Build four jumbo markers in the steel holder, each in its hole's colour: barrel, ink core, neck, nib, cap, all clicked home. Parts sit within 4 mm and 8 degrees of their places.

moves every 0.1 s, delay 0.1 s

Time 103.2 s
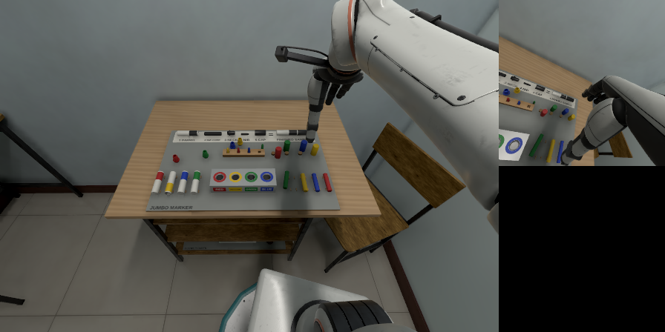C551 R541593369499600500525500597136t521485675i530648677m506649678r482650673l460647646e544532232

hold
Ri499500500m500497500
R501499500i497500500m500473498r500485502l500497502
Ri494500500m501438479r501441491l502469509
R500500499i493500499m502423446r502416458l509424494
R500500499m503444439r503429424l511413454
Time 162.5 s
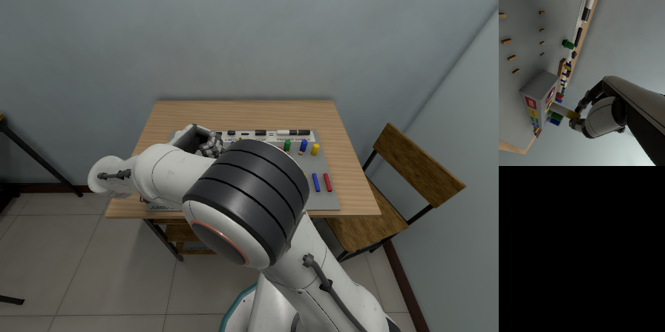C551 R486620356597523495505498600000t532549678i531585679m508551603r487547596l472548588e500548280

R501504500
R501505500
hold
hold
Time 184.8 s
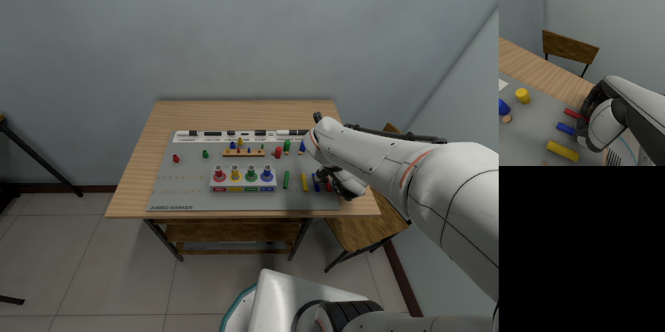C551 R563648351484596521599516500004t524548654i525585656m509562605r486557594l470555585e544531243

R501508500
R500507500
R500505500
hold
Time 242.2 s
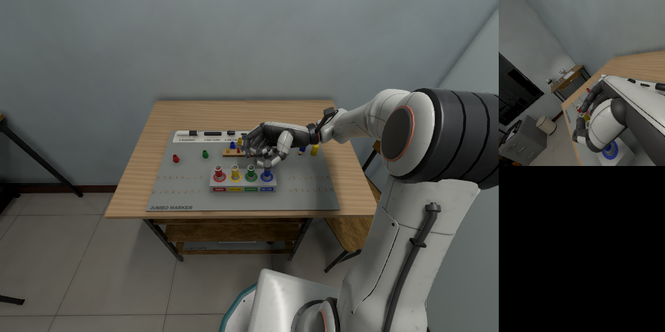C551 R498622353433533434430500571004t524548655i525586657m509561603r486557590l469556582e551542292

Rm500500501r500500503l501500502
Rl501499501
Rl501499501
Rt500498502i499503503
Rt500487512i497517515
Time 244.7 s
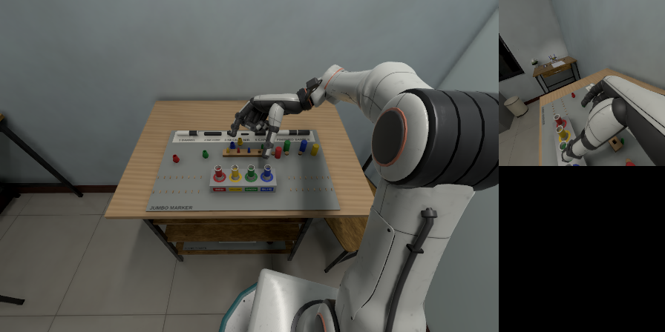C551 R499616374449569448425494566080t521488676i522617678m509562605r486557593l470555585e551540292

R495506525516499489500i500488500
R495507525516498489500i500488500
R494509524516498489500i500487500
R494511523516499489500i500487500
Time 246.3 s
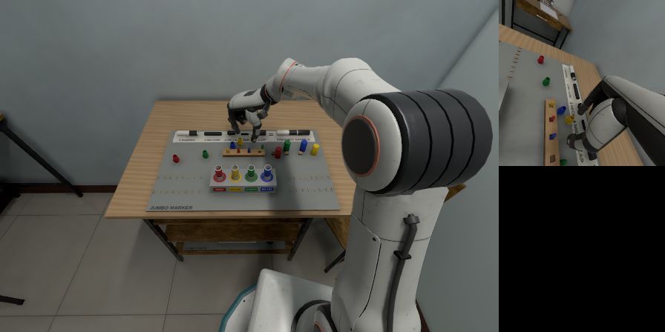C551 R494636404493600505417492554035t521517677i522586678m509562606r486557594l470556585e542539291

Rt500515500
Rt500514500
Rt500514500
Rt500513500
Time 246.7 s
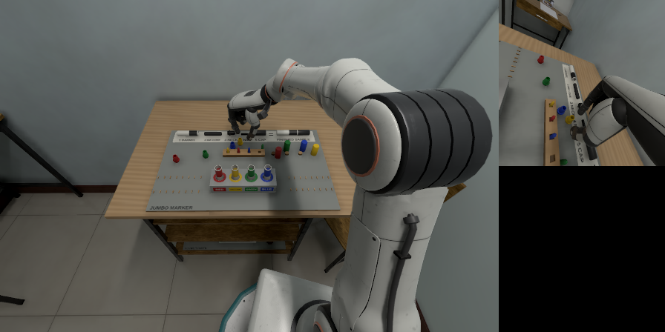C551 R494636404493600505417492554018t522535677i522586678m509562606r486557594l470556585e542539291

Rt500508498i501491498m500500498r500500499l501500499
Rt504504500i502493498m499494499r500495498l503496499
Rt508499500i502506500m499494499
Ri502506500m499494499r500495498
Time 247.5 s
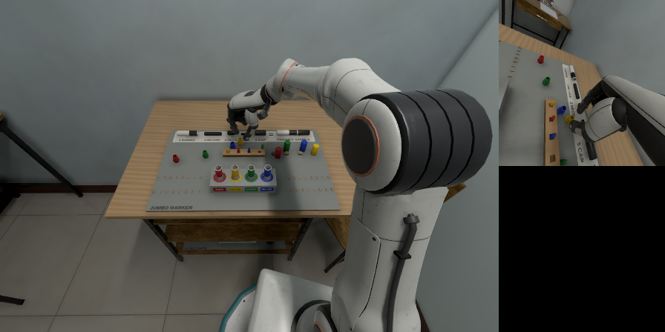C551 R494636404493600505417492554005t529544677i527589678m508552603r487549594l472550585e542539291

Ri502500500l502499503
hold
Ri501500500
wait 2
R499502498
R498506498500500501500
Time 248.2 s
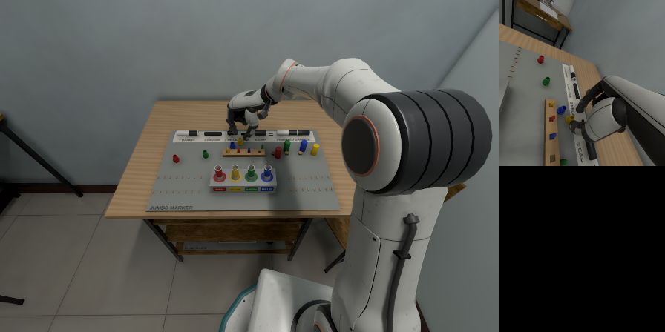C551 R494636404493600505417492554005t529544677i530590678m508551602r487547596l473548588e542539291

R499509498
R500511498
R500510498
R500507499
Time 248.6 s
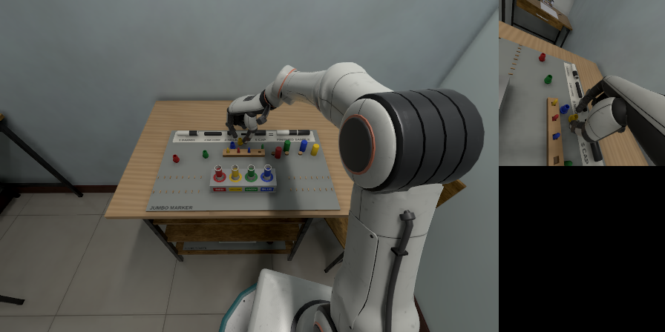C551 R493641404492600505417491554005t529544677i530590678m508551602r487547596l473548588e542540292

R501503499
R501501499
hold
hold
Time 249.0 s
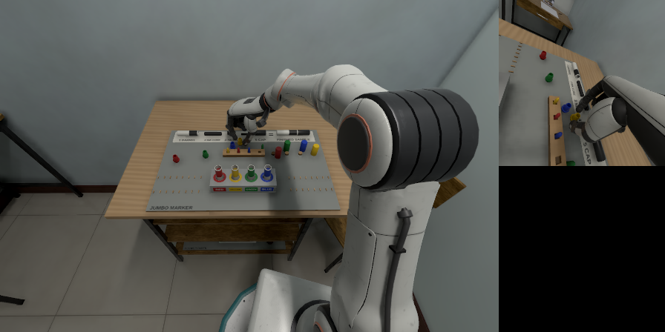C551 R493642404492600505417491554005t529544677i530590678m508551602r487547596l473548588e542540293

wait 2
Rt500507501i500494500
hold
Rt500506500i500494500
Ri500494500
Rt499504499
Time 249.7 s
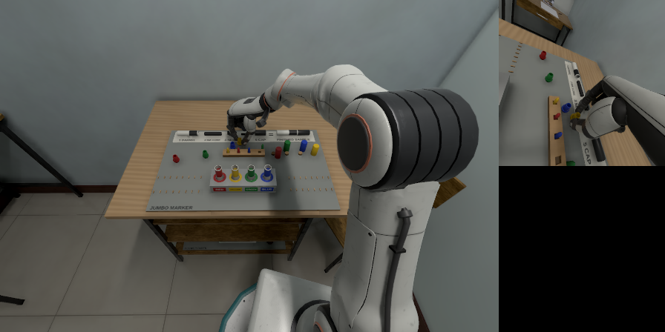C551 R493642404492600505417491554000t530549678i530585679m508551602r487547596l473548588e542540293

Rt499506499i500494500
Rt499508498i500493499
Rt501510497i500492498
Rt503511497
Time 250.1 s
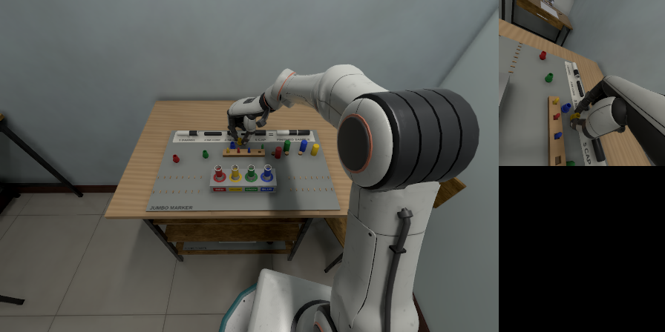C551 R493642404492600505417491554000t529549678i530583680m508551602r487547596l473548588e541540293

Rt503512496
hold
hold
R501494498
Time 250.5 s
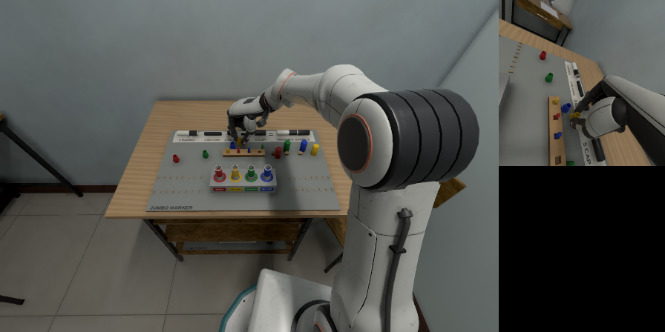C551 R493642404492600505417491554000t530551677i531584680m508551602r487547596l473548588e542540293

R501486498500498500500
R501477494500495500500
R500471488500491500500
R500466478500488500500
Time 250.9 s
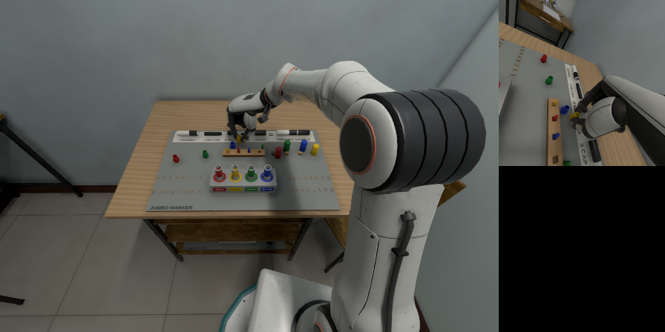C551 R493637403492600504415491551000t530551677i531584680m508551602r487547596l473548588e542539291

R499466470499486500500
R498470463499486500500
R497475458499485500500
R498479456499485500500
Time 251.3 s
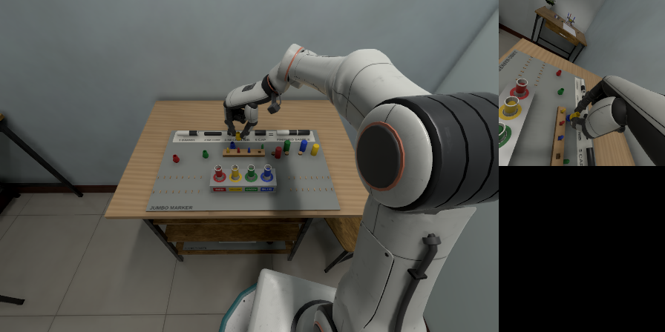C551 R492624391492600504406491534000t530551677i531584680m508551602r487547596l473548588e543535283

R498482455498485500500
R497486454498485500500
R497490454498485500500
R498495460498487500500
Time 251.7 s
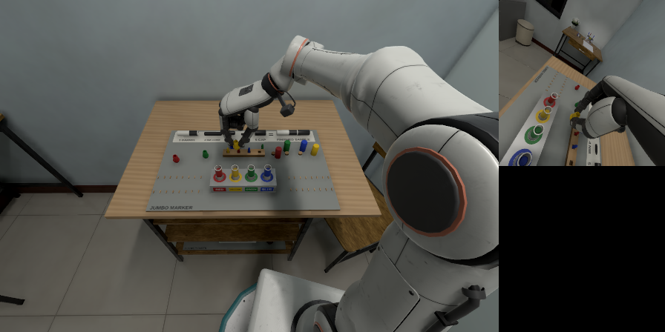C551 R487618370491600503401491512000t530551677i531584680m508551602r487547596l473548588e541533270

R498500468498489500500
R499504480498493500500
R500506490498497500500
R500504496
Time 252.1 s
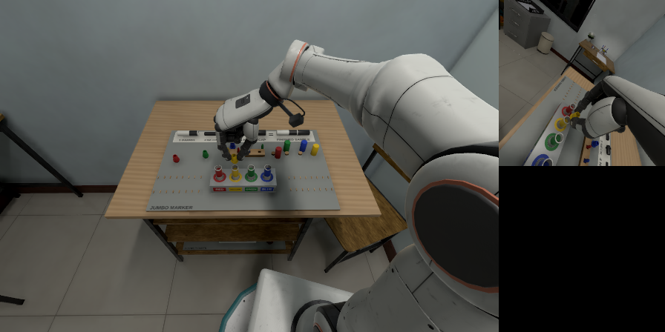C551 R486617357491600501400491497000t531551677i531584680m508551602r487547596l473548588e541532263

R500502497499499500500
hold
hold
hold
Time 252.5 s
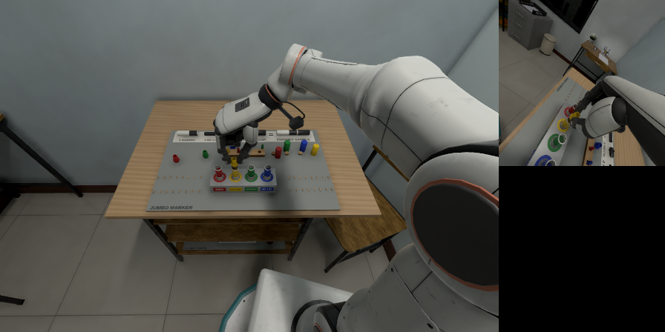C551 R486619356491600500400491496000t531551677i531584680m508551602r487547596l473548588e541532263

R502502499499500505500
R503505499499500508500
R503506500
R501505500500500502500
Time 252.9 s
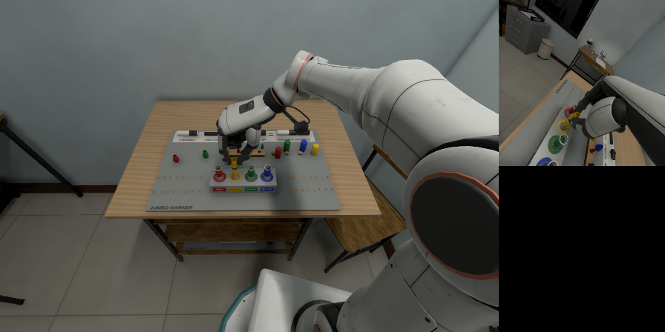C551 R486620356484599499401484496000t531551677i531584680m508551602r487547596l473548588e541532264

R500505499
R501505499
R501505499
R500505499
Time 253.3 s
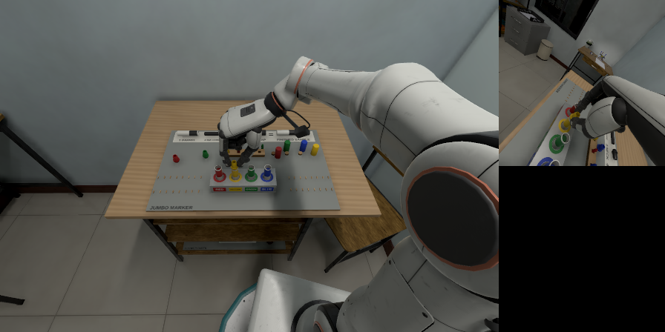C551 R486623356483599499401483496000t530551677i531584680m508551602r487547596l473548588e541532265

R500505499
R502506499
R502507499
R502508499t498497501l501500501
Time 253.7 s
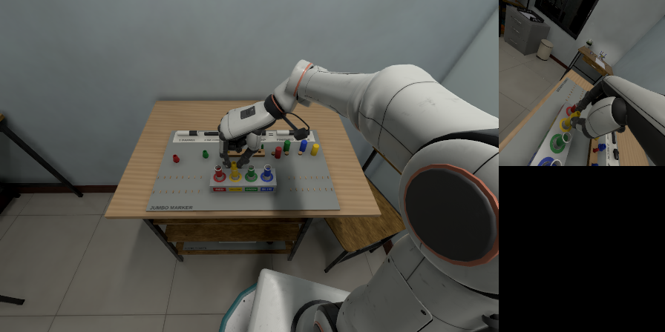C551 R486624356483599499402483496000t531553676i531585680m508551602r487547596l473548588e541532266

Rt496495502
Rt496493503
R500504499t498495503
R500502499t500498502
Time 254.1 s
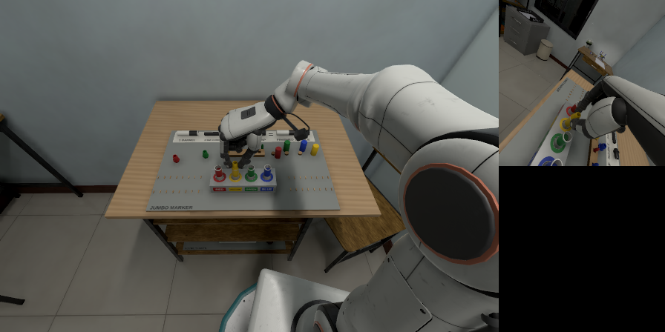C551 R489622356483599499401483498000t528546679i531582680m508551602r487547596l472548588e542530266

R501499499t502507499
R501498499
R501498499
hold
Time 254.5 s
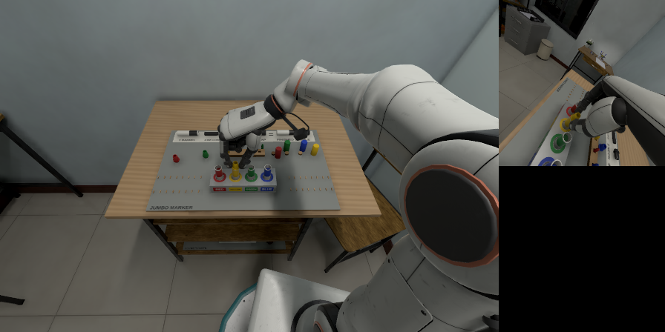C551 R486624356484599499401483496000t529544680i531581679m508551602r487547596l472548588e541532266

hold
hold
Rt506489499i500506500
Rt510491498
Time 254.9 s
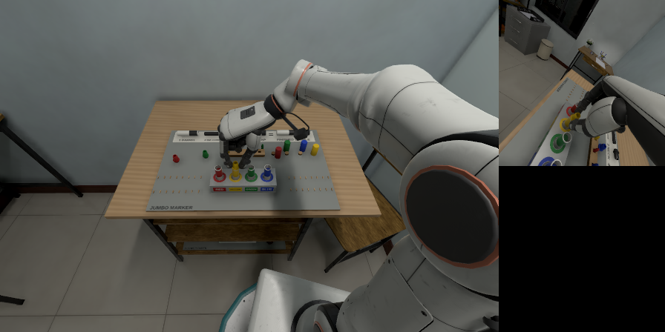C551 R486624356484599499401484496000t529544680i531581679m508551602r487547596l472548588e541532266

Rt511492497i499506500
Rt500494499i500505500
Rt494500500
Rt492503500i500502499
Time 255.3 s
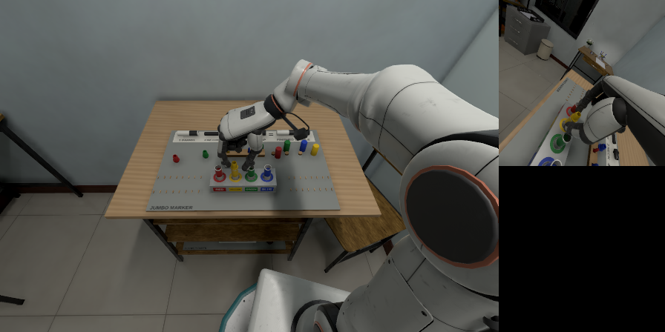C551 R486624356483599499401483496014t537534677i530588679m508551602r487547596l472548588e541532266

Rt495505500
hold
Rt499503500
hold
hold
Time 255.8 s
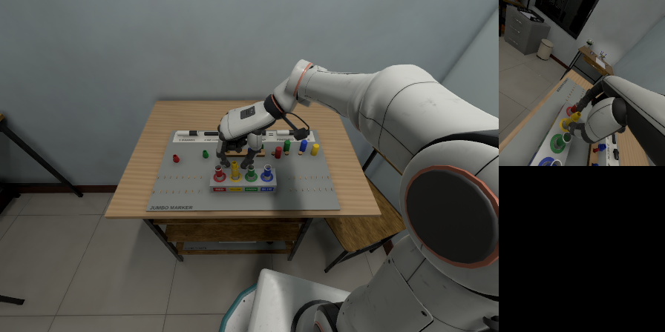C551 R486624356483599499401483496010t531539678i530589678m508551602r487547596l472548588e541532266

R501494501
R500488504
R499488514
R498493525
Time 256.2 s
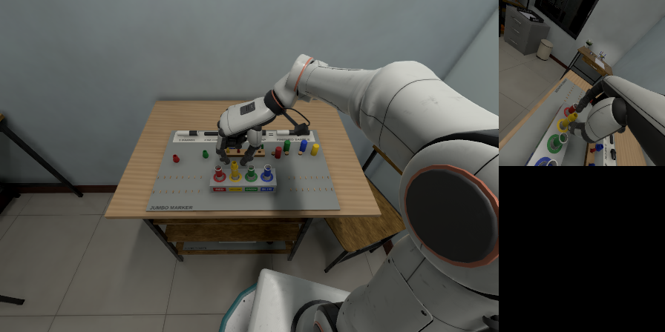C551 R486621357483599499401483496009t530540677i530589678m508551602r487547596l472548588e541532266

R496500537
R495507542500500499500
R495513543501500498500
R495517543501500497500
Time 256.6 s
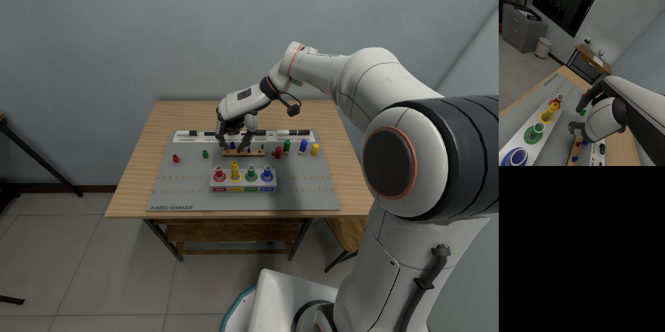C551 R484622374485599498401485495009t530540677i530590678m508551602r487547596l472548588e540536280

R495519542501500497500
R495521539502500497500
R496521531502500498500
R498519522502500498500
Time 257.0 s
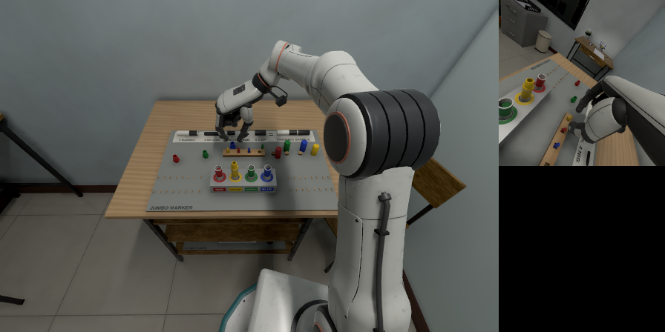C551 R485628391489599497401489495009t530540677i530590678m508551602r487547596l472548588e540545300

R499513512
R499507505
R500503501
R501501500
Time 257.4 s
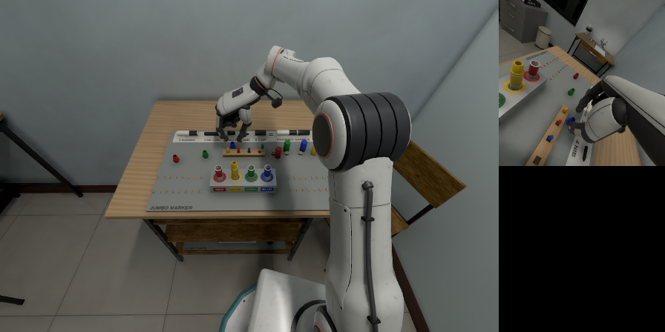C551 R485635398491600498401491495009t530540677i530590678m508551602r487547596l472548588e539550307

hold
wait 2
R500503499501500500500
R500508499
R500511499
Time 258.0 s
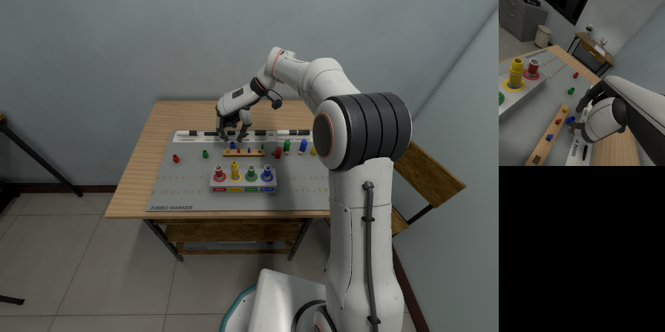C551 R485636399491600500401491495009t530540677i530590678m508551602r487547596l472548588e539550307

R500512499
R500510499
R501508499
R501505499
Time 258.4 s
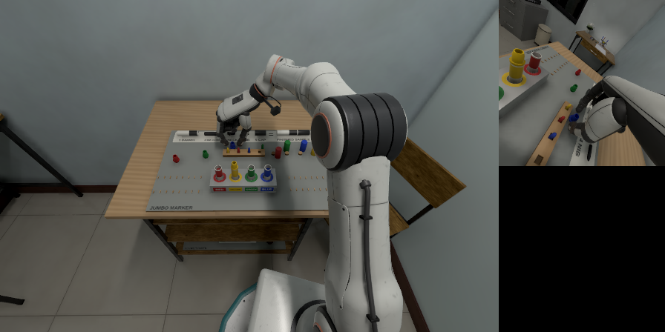C551 R484641399491600500401491495009t530540677i530590678m508551602r487547596l472548588e538551308

R501502498
hold
hold
hold
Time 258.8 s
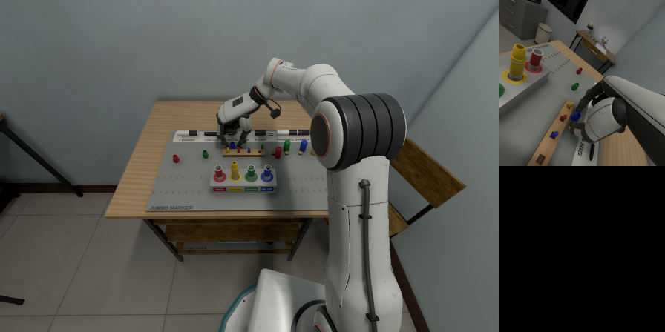C551 R484643398491600500401491495009t530540677i530590678m508551602r487547596l472548588e538551308

Rt499513500i500494500
hold
Ri500494500
Rt500505499i500494500
Rt500507498
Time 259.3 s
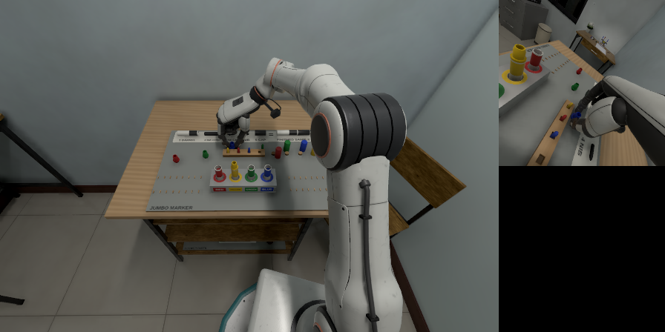C551 R484643399491600500401491495000t529550678i530586679m508551602r487547596l472548588e538551308

Rt499509497
Rt499511497i499493499
Rt502511496i499492498
Rt503512496
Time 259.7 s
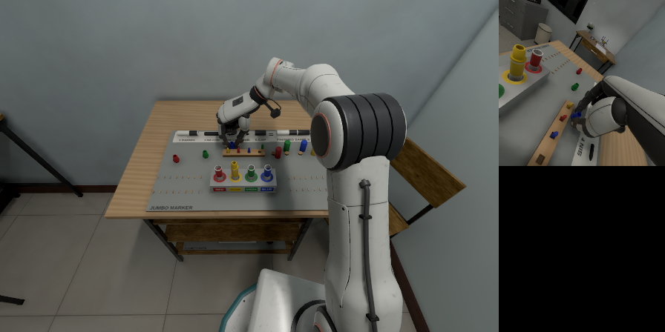C551 R484643399491600500401491495000t528552677i531586680m508551602r487547596l472548588e538551308

Rt503512496
hold
hold
R501493499
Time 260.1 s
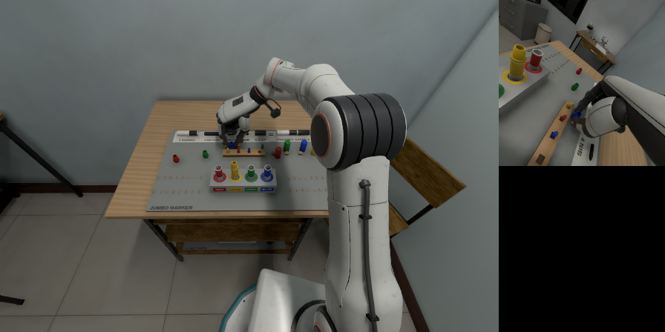C551 R484643399491600500401491495000t529553677i530586680m508551602r487547596l472548588e538551308

R501485499
R502474497
R505467494
R513465483
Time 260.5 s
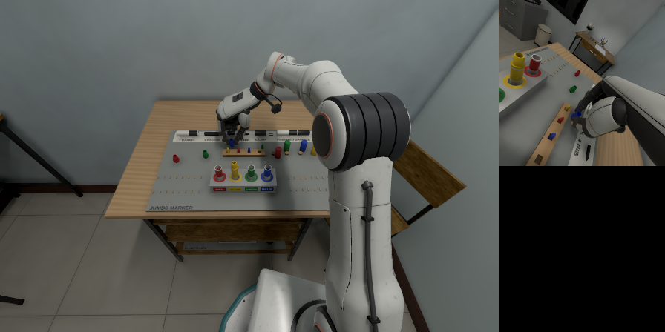C551 R485637398491600500401491495000t529553677i530586680m508551602r487547596l472548588e539550306

R521469470
R527473462500501500500
R529478461
R529482459
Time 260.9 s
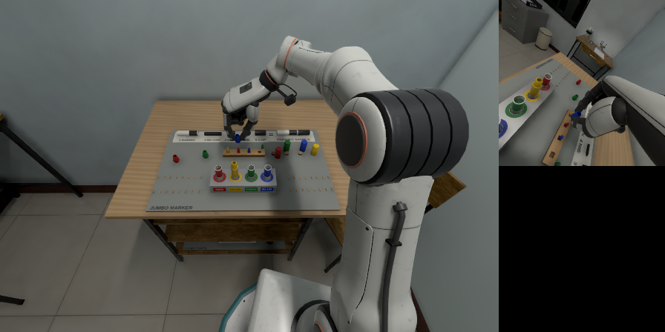C551 R493624388491600501401491495000t529553677i530586680m508551602r487547596l472548588e543540293

R530485458
R531488458
R530491459
R526496464
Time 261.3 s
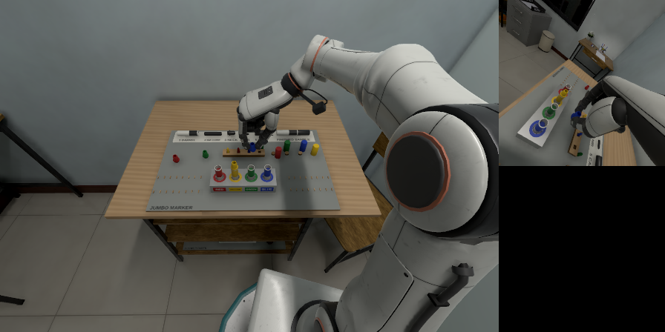C551 R502619368491600502401491496000t529553677i530586680m508551602r487547596l472548588e543534273

R521500471
R513504482
R507505491
R503505497
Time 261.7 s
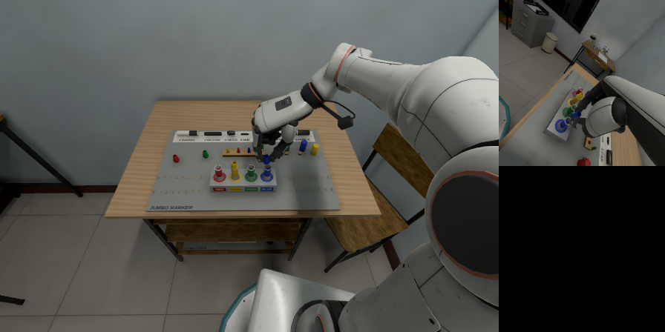C551 R511618356491600502401491496000t529553677i530586680m508551602r487547596l472548588e544532262

hold
R501501498
hold
hold
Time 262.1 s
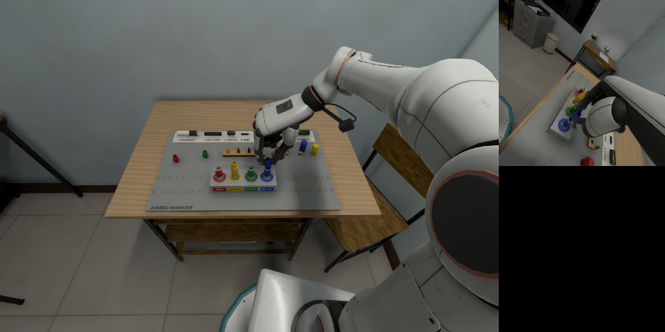C551 R512620355491600500400491496000t529553677i530586680m508551602r487547596l472548588e544532262

hold
R502501501498500504500
R504503501497500508500
R504505501498500507500
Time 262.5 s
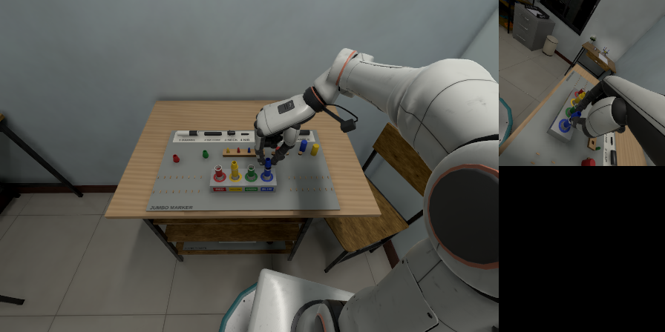C551 R512620356487599499401487496000t529553677i530586680m508551602r487547596l472548588e545532263

R502505499
R500504499
R500504499
R500505499
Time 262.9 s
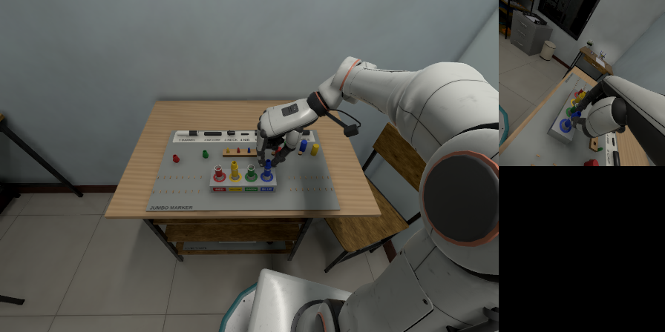C551 R512622356483599497402483496000t529553677i530586680m508551602r487547596l472548588e545532266

R501505499
R501505499
R501506499
R501507499
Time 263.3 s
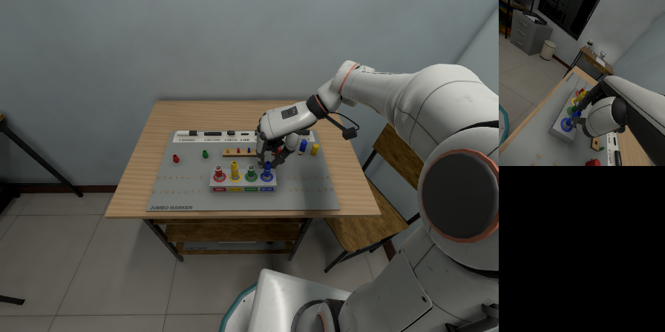C551 R512624356483598497402483496000t529554676i531587680m508551602r487547596l472548588e545532267

R502508499t499498501
Rt499496502
Rt499494503
R500506499t500496502
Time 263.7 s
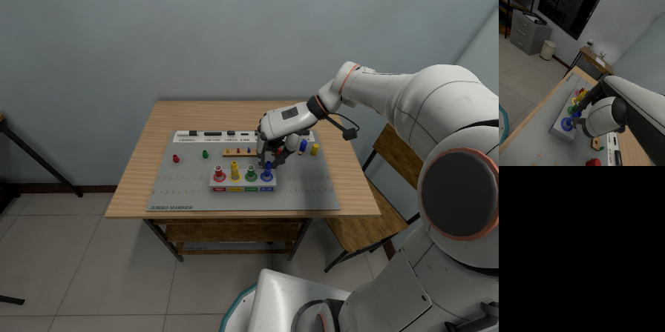C551 R515622356483598498402483498000t529550678i530585680m508551602r487547596l472548588e547530266

R500502499t501503500
R501500499t502510497
R501499499
hold
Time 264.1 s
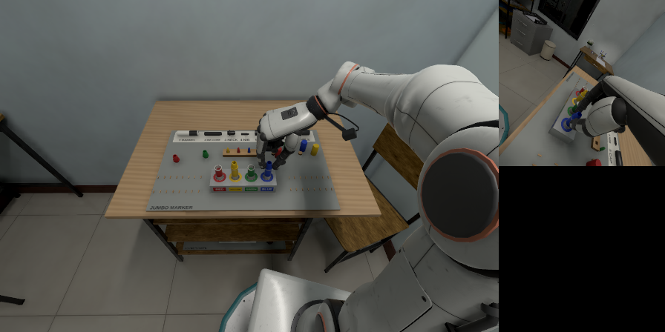C551 R512625356483599497402483496000t529547679i530584680m508551602r487547596l472548588e545533267

Rt500510497
Rt499514495
Rt499516495
Rt499513495i499497499
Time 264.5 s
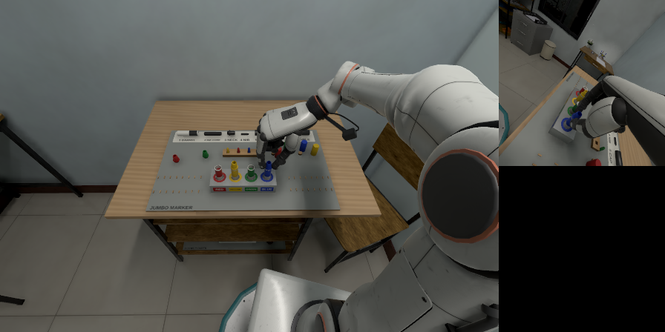C551 R512625356483599497402483496000t529549678i530585680m508551602r487547596l472548588e545532267

Rt506495498i499506500
Rt506490499i498506500
Rt506485500i498506500
Rt502488502i500506500
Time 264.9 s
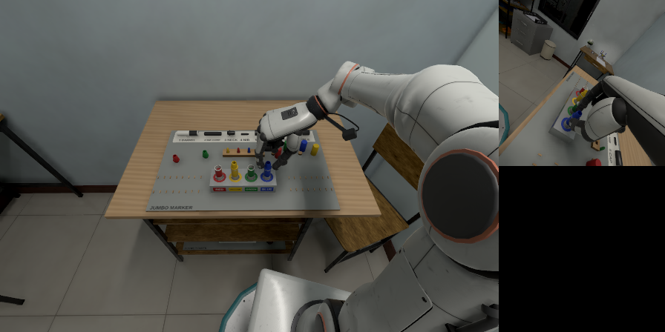C551 R512625356483599498402483496005t533545676i529592680m508551602r487547596l472548588e545532267

Rt498498501i501502499
Rt496504501i501499499
Rt496506500i501495498
Rt498504500
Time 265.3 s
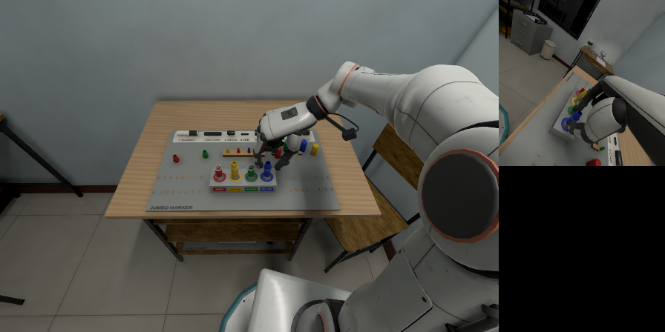C551 R512625356483599498402483496011t531541677i529594679m508551602r487547596l472548588e545532267

hold
Ri500499500
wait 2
R500498500
R500493500
R499487500
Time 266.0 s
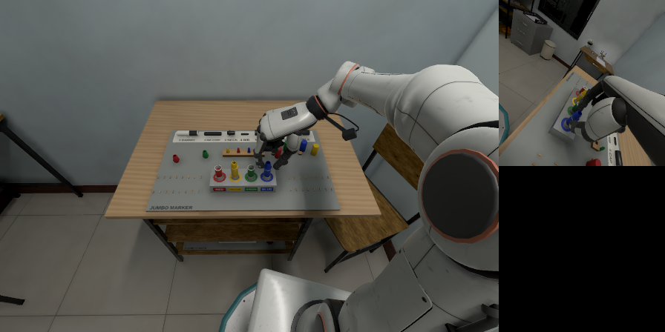C551 R512625356483599498402483496006t530543677i530590678m508551602r487547596l472548588e545532267

R493479502
R485475504
R472479508500502499500
R460486512500504499500
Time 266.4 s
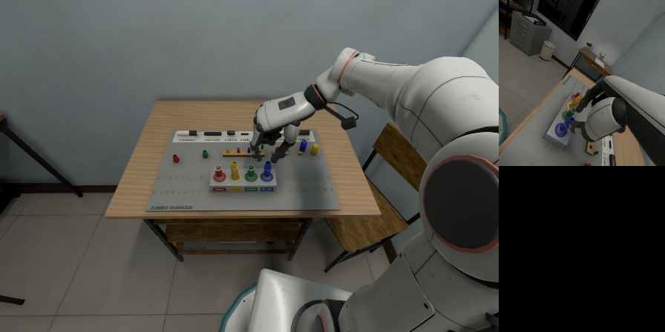C551 R509617357483599498402483496006t530543677i530590678m508551602r487547596l472548588e545532265

R454495514500505499500
R453502514501507500500
R454507514501508500500
R455509514502508500500
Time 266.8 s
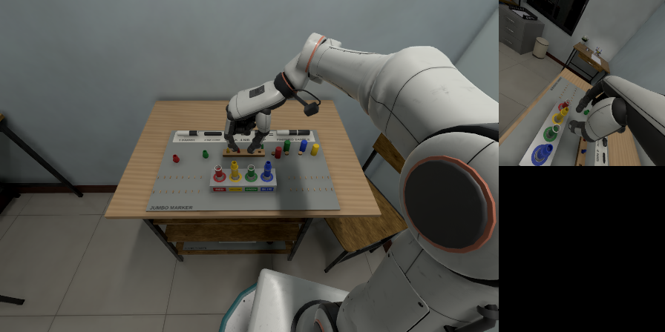C551 R490614363486599497401486503006t530543677i530590678m508551602r487547596l472548588e542533268

R454512514502508499500
R456513513502508499500
R455515513502508500500
R457516513502508500500
